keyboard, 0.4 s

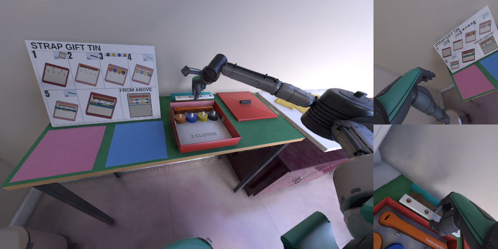R 72 325 556, -2 100 7, -22 -8 97, 7, tips 15 31 124, 16 63 125, 6 45 63, -10 42 56, -22 42 51. L -439 47 118, 0 100 0, 37 0 -93, 96, tips 15 12 123, 21 -106 124, 4 -106 125, -13 -107 122, -28 -104 102. Base. Head -22 30. Camera 396, 6 69 72, 100 -9 0

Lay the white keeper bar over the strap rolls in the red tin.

R> d9 f3 s77 x7
